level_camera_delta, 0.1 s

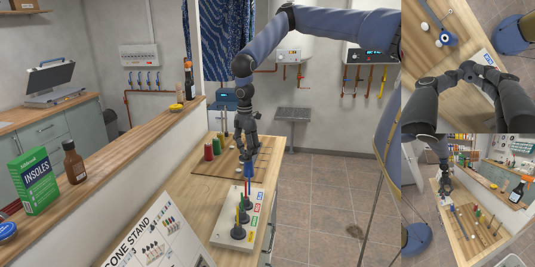R 149 545 1049, 0 100 1, 49 1 -87, 19, tips 0 -21 176, 15 20 178, -15 21 178. Base. Camera 1600, -3 39 92, 100 7 0

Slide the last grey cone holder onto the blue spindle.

R503498453499500500485t500505498i500496499m500495499 B500500500
